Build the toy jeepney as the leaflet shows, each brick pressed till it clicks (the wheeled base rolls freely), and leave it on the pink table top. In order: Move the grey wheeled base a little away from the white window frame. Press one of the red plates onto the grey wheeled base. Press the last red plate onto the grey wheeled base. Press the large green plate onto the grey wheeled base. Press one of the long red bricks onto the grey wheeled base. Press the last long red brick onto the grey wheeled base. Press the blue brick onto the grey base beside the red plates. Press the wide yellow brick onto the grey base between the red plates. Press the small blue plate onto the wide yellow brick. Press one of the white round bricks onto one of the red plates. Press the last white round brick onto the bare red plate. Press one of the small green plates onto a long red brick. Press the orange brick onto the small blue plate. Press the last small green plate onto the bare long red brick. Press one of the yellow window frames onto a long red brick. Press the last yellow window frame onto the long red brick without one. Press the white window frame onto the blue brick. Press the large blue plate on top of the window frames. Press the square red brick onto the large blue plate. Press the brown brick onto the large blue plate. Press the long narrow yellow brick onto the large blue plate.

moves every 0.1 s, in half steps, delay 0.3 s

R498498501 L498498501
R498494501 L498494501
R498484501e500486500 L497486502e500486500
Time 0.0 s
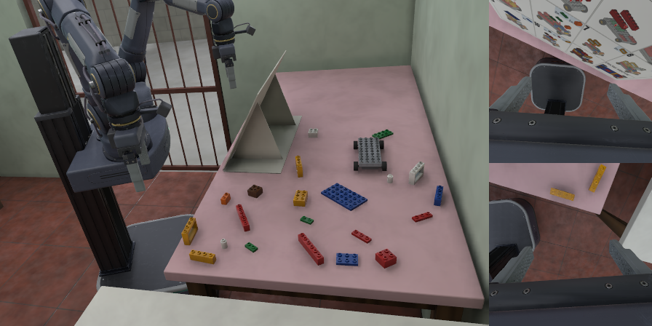C530 R429616447500600500513500401110e389526507 L477611575500600500513500401110e416533620

R497470502e500470500 L497472502e500470500
R497458502e500460500 L498458501e500460500
R499450503e498458501 L498450501e500458500
R499446503e499458503 L499448503e498458501
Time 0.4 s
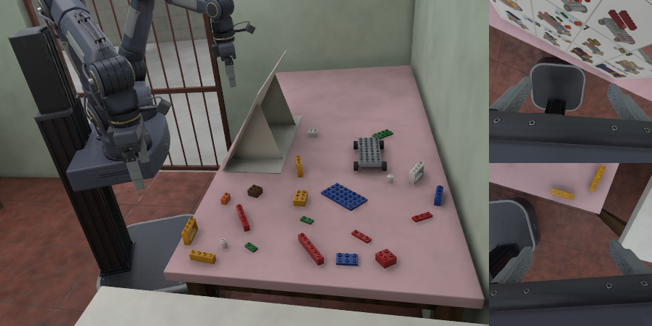C530 R429612447500600500513500401110e389523507 L477607575500600500513500401110e415530620

R498452501e501460502 L497454504e500460500
R497460502e500462500 L497458502e500462500
R498464501e501462497 L498462501e502462499
R498458501e499460498 L498458501e499460498
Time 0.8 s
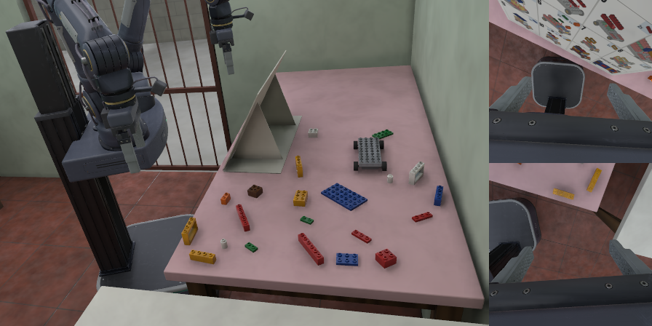C530 R429601447500600500513500401110e389513507 L477596575500600500513500401110e415521621

R497458502e500460500 L497460502e499460498
R497460504e500460500 L497462502e500460500
R497460502e502460499 L499460503e502460499
R498456501e502458499 L499456503e502458499
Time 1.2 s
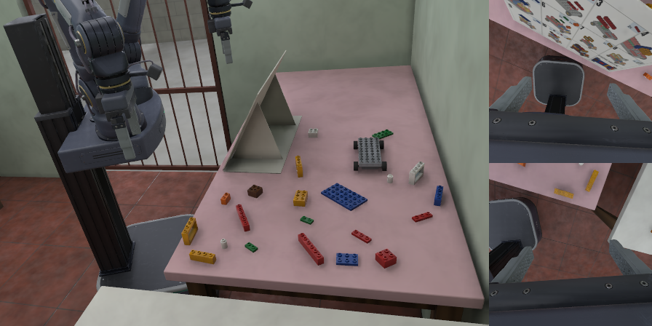C530 R429593447500600500513500401110e389505507 L477588575500600500513500401110e415512620

R498460501e502458499 L497460502e502458499
R499470503e503462496 L497470502e502462499
R497482502e503474496 L498482501e503474498
hold
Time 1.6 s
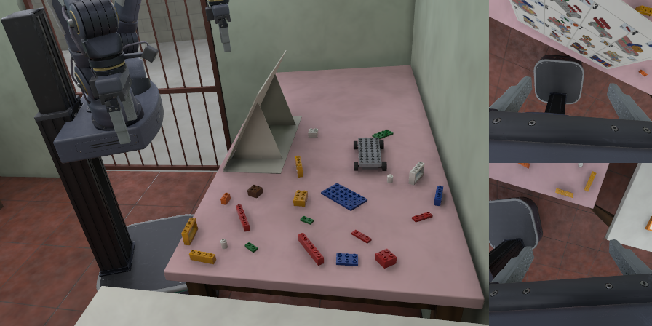C530 R429585447500600500513500401110e389496507 L477579575500600500513500401110e415503621

hold
hold
hold
R498496501
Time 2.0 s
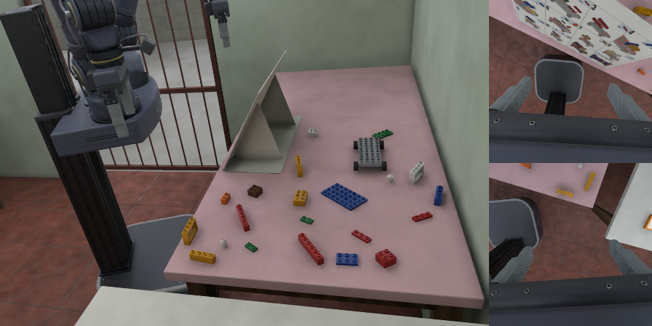C530 R429583447500600500513500401110e389492507 L477578575500600500513500401110e416500620

R503502505500500500460 L497504502500500500480
R511512512500500500460 L497518502
R530530525499500498460 L499540503499500498500
R551550538499500498460 L499560503
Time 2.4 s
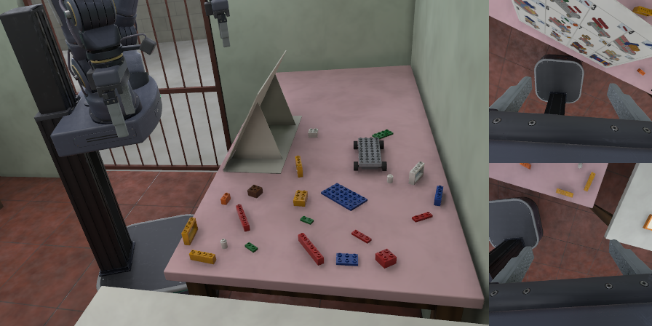C530 R430583447500600500513500401110e389492506 L477579575500600500513500401110e416500620

R564564549500500500460 L498562501
R573572553500500500460 L498546501
R575578556500500500473 L497526502
R576578558
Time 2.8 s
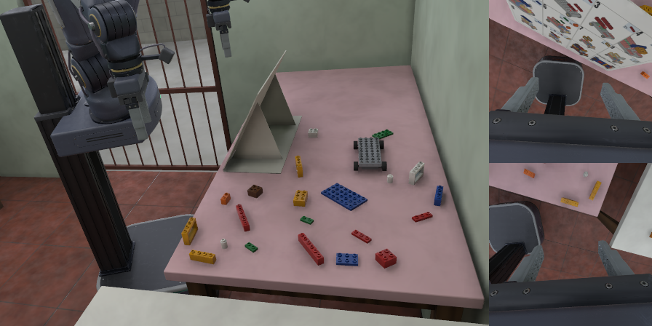C530 R442596456500600500513500401057e393494502 L477591575500600500513500401090e418502619

R576578558 L497500502
R579578559
R574574555499500498500
R570570550
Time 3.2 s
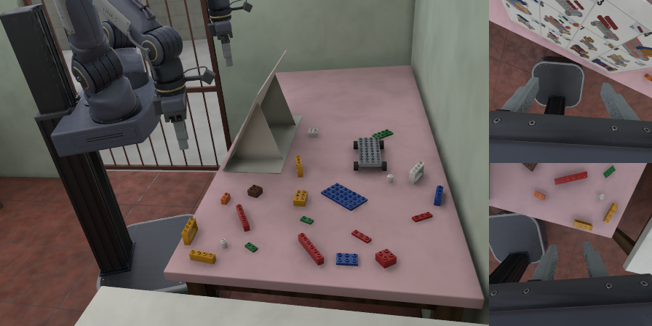C530 R457611467499600500513500401037e405500493 L477593575500600500513500401090e419503618

R556556542
R536534528
R518516515
R504504507
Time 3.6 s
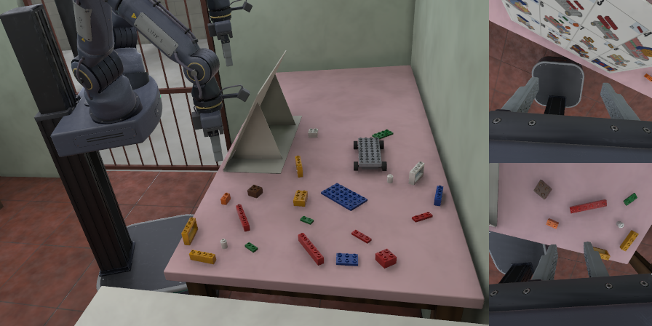C530 R474628478499600500512500401037e422510489 L477593575500600500513500401090e419502618

hold
hold
R498498501
hold
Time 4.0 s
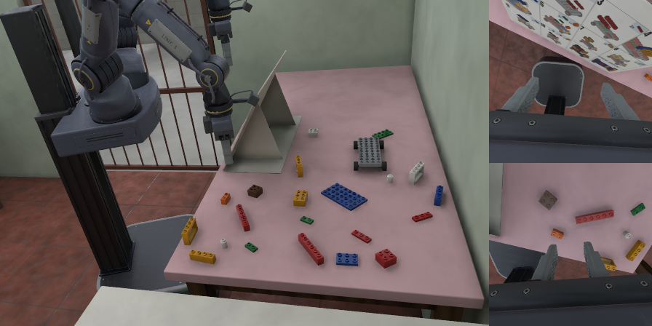C530 R475629479500600500512500401037e424511489 L477593575500600500513500401090e419502618

hold
R497496502 L497498504
L496498505
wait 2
L498498501
hold
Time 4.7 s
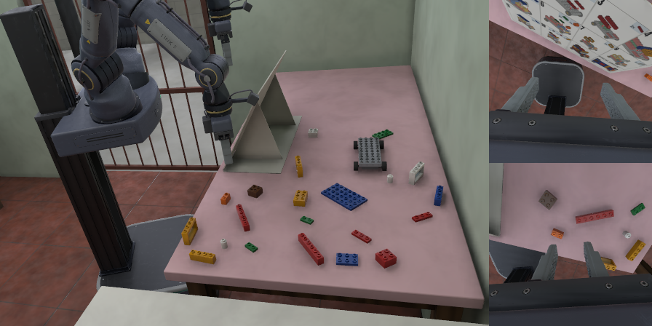C530 R475629479500600500512500401037e424511489 L477593576500600500513500401090e419502619

B504496499
B510488498
B518479496
B525472494
B531465493
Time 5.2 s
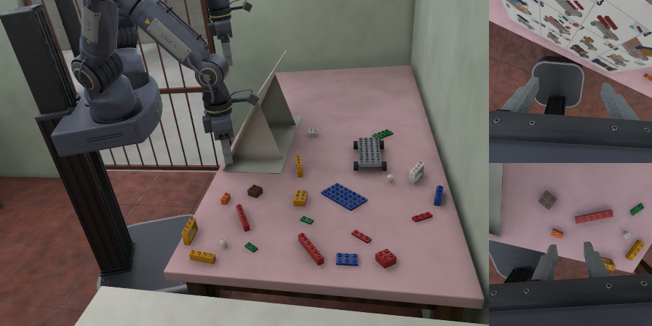C530 R476629477500600500512500401037e426511487 L479593574501600499512499401090e421502616

B535460493
B539455492
B541453490
B543450490
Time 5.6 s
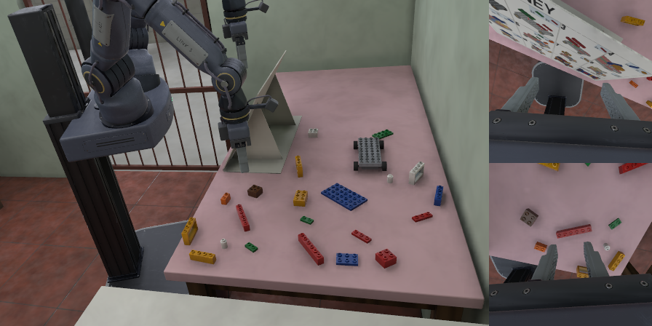C530 R490629462500600500510500401037e439511472 L494593558500600500510500401090e437502602

B541452491
B541452491
B539455491
B536459492
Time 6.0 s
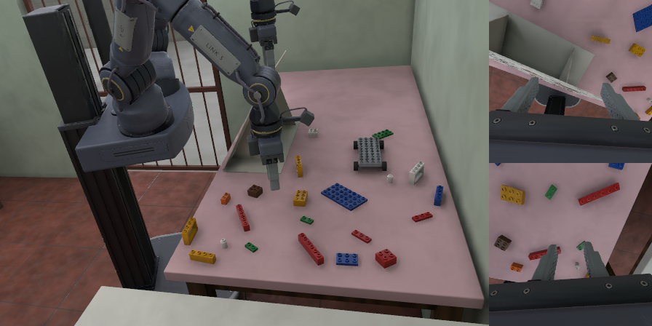C530 R509629436500600500507500400037e457511451 L516593532500600500507500400090e458502581

B530466493
B523474495
B516481496
B509489498
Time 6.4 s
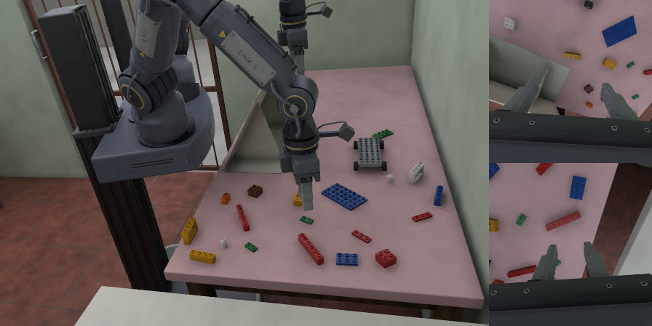C530 R522630419500600500505500400037e471511433 L531593515500600500505500400090e476502563

hold
hold
hold
hold
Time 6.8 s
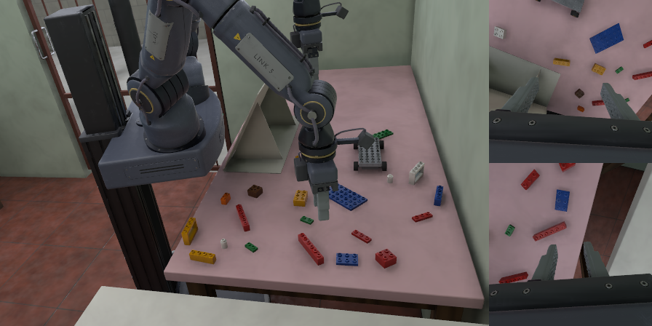C530 R525629413500600500504500400037e475511428 L535593509500600500504500400090e481502558

hold
hold
hold
R508508509500510500500 L507512505500492500500
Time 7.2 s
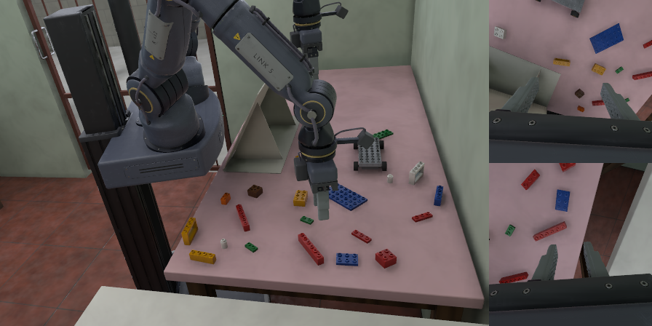C530 R525629414500600500504500400037e476511428 L535593509500600500504500400090e481502557

R521522520500524500500 L521530509500480500500
R539542537500542500500 L541558516500462500500
R553558550500560500500 L558578522500448500500
R566572559500574500500 L571596524500438500500
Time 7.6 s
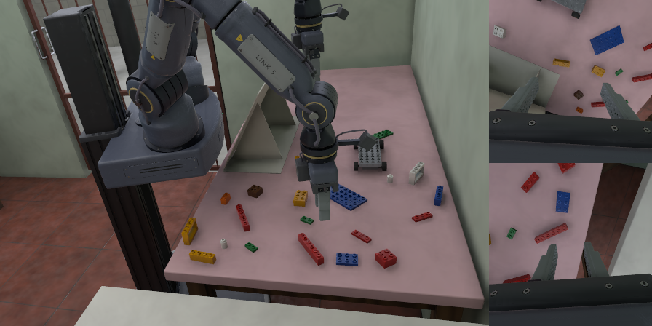C530 R528632416500600500495500400037e479513428 L538596510500600500512500401090e483504556

R569576562499576498500 L574600525500434500500
R563574559499572498500 L575602527499432498500
R553570550499562498500 L575602527499432498500
R538556536499544498500 L575606527499432498500
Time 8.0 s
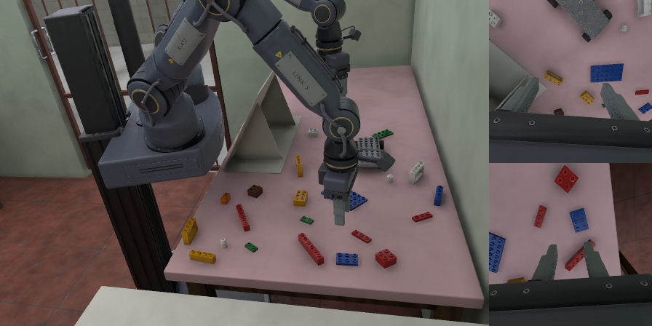C530 R542647428500600500446500416037e498523435 L553617515499600500554501416090e495517549

R521536520500524500500 L574606525499432498500
R505514509 L567600522499438498500
R497502504 L556590519499448498500
R497498502499500498500 L538570515499464498500
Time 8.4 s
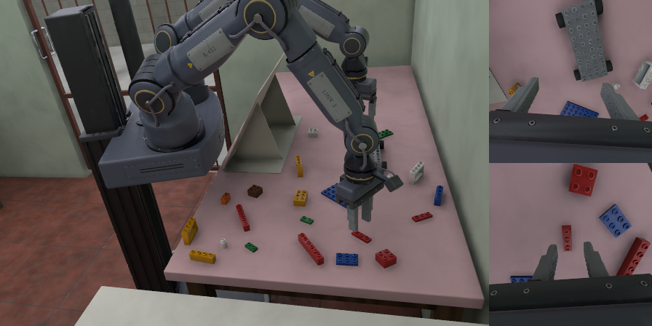C530 R551660435500600500421500439037e510534443 L570640521499600500589501454090e508538544

R498498501 L520542507499482498500
L506518503
hold
hold
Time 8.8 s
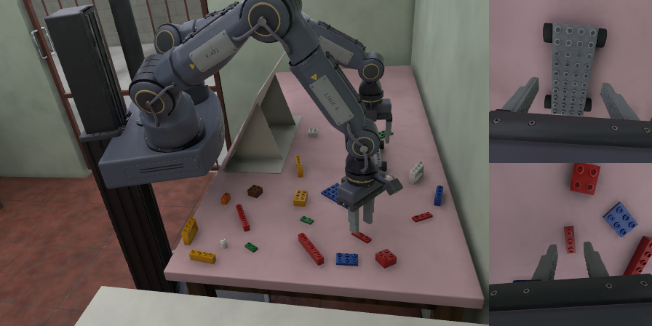C530 R551661436500600500421500439037e510534443 L579656523499600500598501481090e515557544

hold
L498498501
hold
L497502502
L494508501502504499500
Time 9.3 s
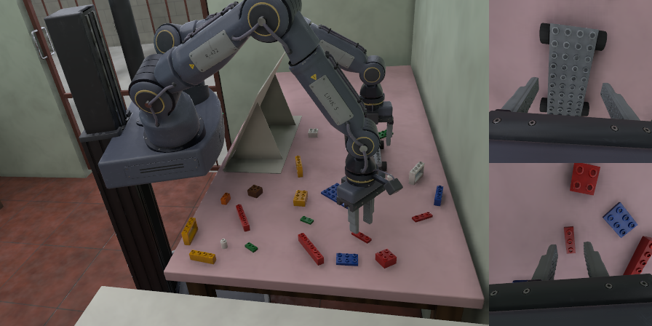C530 R551661436500600500421500439037e510534443 L579657523500600500598500481090e515558544

L494518501
L494530501499504498500
L497532502
L497524502
L498512501
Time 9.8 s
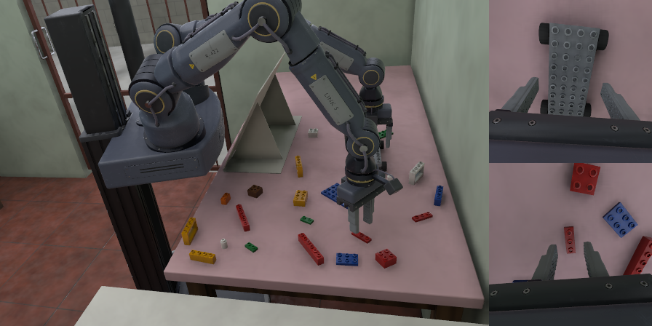C530 R551661436500600500421500439037e510534443 L578661523500600500598500479090e515560544

hold
L499500503
L497498504500500500460
L497498502500500500460
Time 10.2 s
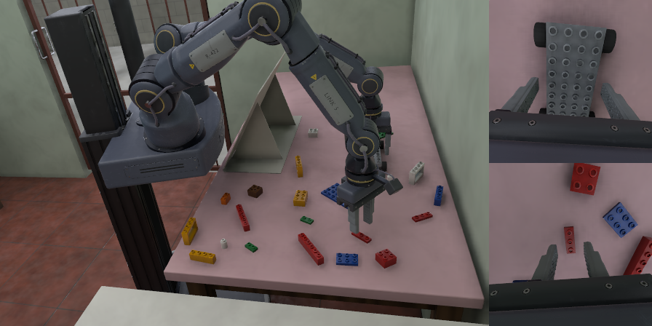C530 R551661436500600500421500439037e510534443 L578665523500600500598500478090e515563544

L498498501500500500460
L498498501500500500460
L497498504500500500460
L499498503500500500490
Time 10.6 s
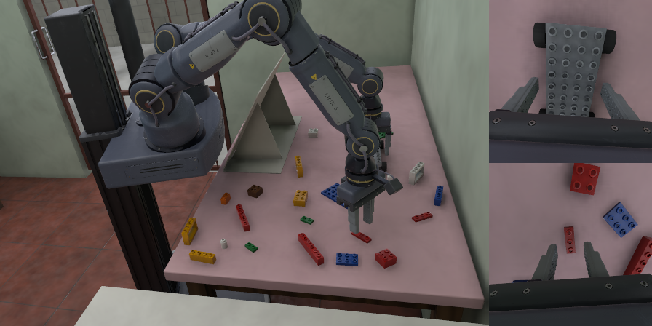C530 R551661436500600500421500439037e510534443 L578665523500600500598500478072e515563544

L498498501500500500490
L497498502500500500490
L497498502
hold
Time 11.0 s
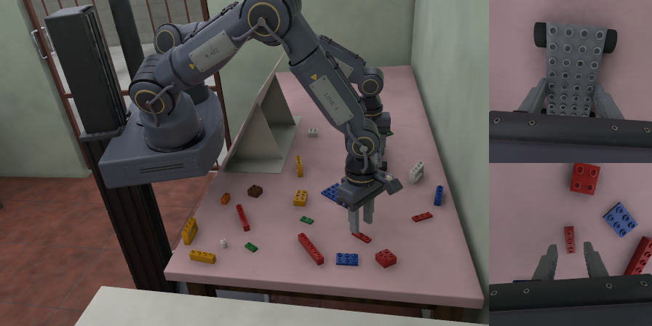C530 R551661436500600500421500439037e510534443 L578665523500600500598500478063e515563544

hold
hold
hold
L498486501
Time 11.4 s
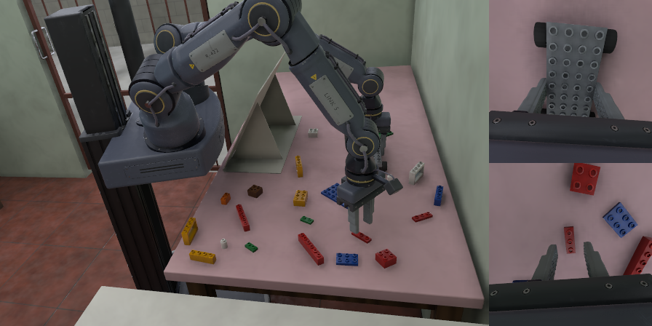C530 R551661436500600500421500439037e510534443 L578665523500600500598500478063e515563544

L497472502
L487454501
L474444499
L453460494
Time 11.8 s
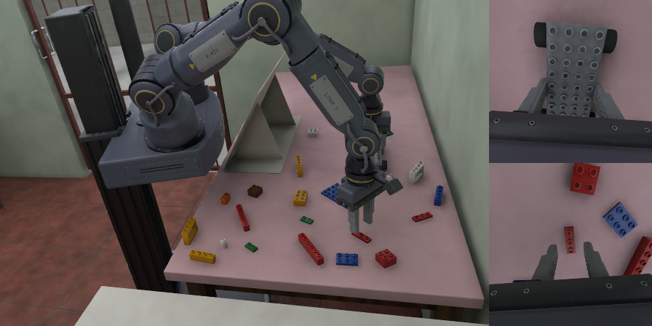C530 R551661436500600500421500439037e510534443 L578661524500600500598500478063e515561544

L430486494500502500500
L423512493
L430526494500502500500
L452530497
